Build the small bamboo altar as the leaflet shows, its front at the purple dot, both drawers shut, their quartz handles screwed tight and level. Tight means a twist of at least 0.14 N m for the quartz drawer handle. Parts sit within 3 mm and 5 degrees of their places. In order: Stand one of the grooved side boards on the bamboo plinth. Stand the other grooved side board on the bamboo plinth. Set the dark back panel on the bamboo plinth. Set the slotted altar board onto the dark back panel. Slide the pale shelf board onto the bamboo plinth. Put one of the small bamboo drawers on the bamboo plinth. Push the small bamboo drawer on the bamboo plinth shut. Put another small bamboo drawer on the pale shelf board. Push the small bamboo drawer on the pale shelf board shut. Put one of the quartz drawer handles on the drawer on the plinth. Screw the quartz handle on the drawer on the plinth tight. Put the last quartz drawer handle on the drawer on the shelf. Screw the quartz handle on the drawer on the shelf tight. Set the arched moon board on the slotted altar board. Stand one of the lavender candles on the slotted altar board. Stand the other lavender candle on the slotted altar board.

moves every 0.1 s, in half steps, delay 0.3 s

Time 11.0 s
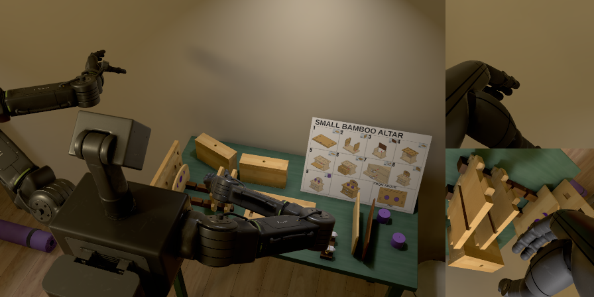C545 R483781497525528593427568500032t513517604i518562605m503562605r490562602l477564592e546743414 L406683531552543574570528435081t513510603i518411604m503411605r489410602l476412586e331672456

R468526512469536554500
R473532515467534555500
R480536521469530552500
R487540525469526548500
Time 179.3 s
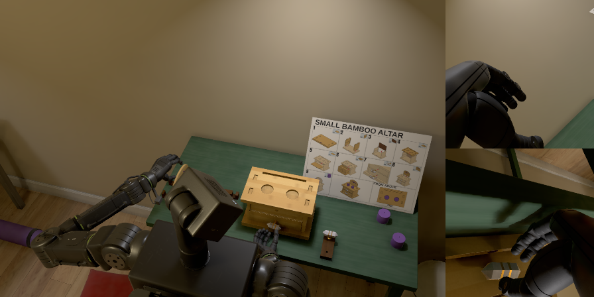C545 R526826467536489593452583528028t513519604i518559605m503560605r489559602l477562592e533813349 L443786512543571556457571444043t512489604i518433605m503433605r490433602l476431592e358772425

R511500527m501499500
R510502524t500505500i500495500m501495500r500495501l500495500
R506502516501500503500t500511500i500490500r500490501l500489500
R504500508m500495500r500493500
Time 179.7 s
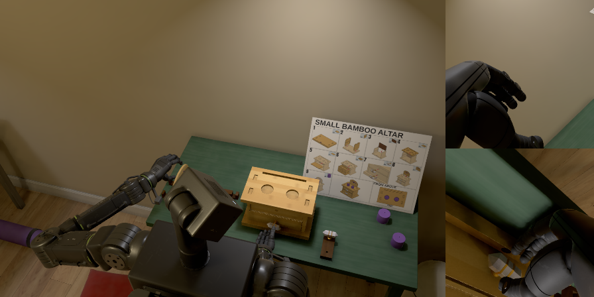C545 R528826471531488594492599515026t513519604i518559605m503557605r489559602l477562592e534814357 L443786512543571556457571444043t512489604i518433605m503433605r490433602l476431592e358772426

R502498501502500504500t500498500i500495500m500495500r501494500
R500498500503500509500t500506498i500497499m500499500r501496500l500496499
R500500500506500516500t501519493i499490496m500497498
R500498500515500542500t503530487i499485494m500494497
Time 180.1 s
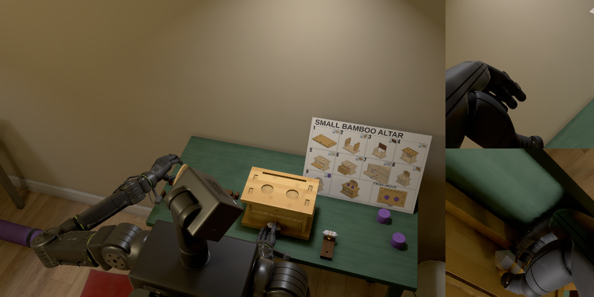C545 R528826473532488594491598515015t513524605i518552606m504552605r489551602l477552592e534815359 L443787512543571556457571444043t512489604i518433605m503433605r490433602l476431592e358772426

R500500500526500576500t504531486i499484493m500493496
R498500499534500603500m500492497r500494498
R499500497537500615500e530488467
R501498498538498618500i499484494
